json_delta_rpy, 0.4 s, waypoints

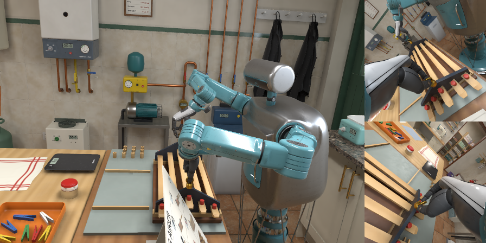R 466 -96 1032, 0 1 -100, 99 -14 -1, 4, tips 15 33 124, 15 61 125, 6 44 74. L 501 304 1031, 0 -1 -100, 10 99 -1, 0, tips 17 -44 121, 18 -52 122, 6 -44 71. Base. Camera 699 1169 1516, -18 -93 -31, -98 17 6

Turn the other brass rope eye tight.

{"right": {"position": {"x": 0.0, "y": -0.1, "z": 0.3}, "rotation": {"roll": -0.4, "pitch": -0.2, "yaw": -28.1}, "grip": 0.00, "thumb": {"thumb_x": 1.5, "thumb_y": 15.1, "thumb_z": -5.0}, "index": {"index_x": 2.6, "index_y": -13.8, "index_z": -5.1}, "middle": {"middle_x": 0.0, "middle_y": 0.0, "middle_z": -3.0}}, "left": {"position": {"x": -0.1, "y": -2.0, "z": 1.0}, "rotation": {"roll": 0.2, "pitch": 0.0, "yaw": -28.2}, "thumb": {"thumb_x": -0.5, "thumb_y": 1.2, "thumb_z": 1.2}, "index": {"index_x": -0.5, "index_y": -1.1, "index_z": 1.0}, "middle": {"middle_x": 0.0, "middle_y": -0.1, "middle_z": -4.0}}, "base": {"forward": -0.2, "left": -0.4, "turn_left": 0.0}}
